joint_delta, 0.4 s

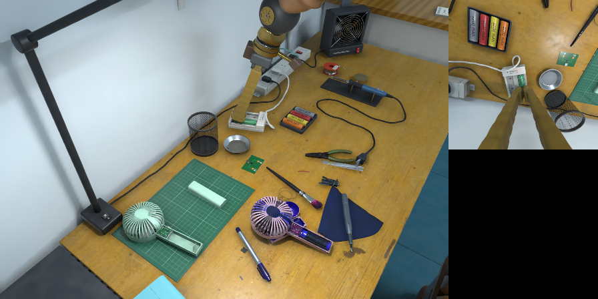R joints -1 36 100 13 30 148, 973 49 811, 26 11 -96, -39 92 0, 0. Camera 491 739 1461, 45 -57 -69, -80 -61 -2

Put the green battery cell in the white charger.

R500497505500496486501
